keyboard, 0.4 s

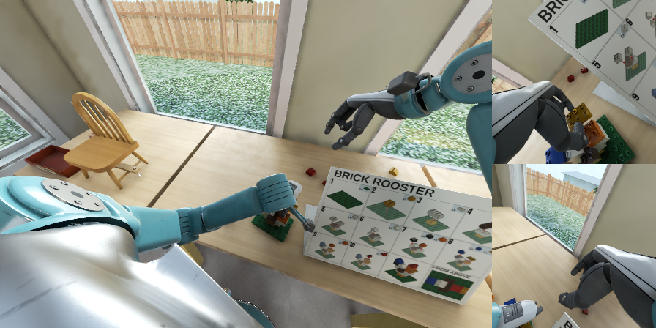R 210 239 322, -37 93 1, 2 0 100, 27, tips 15 18 125, 16 75 126, 6 43 74. L 135 479 272, 2 100 1, -55 2 -83, 16, tips 18 -24 107, 17 -66 109, 6 -45 63. Base. Head 36 46. Camera 585, 0 72 69, 100 0 0

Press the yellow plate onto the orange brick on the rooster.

R> x1 L> a6 f7 s18 x15
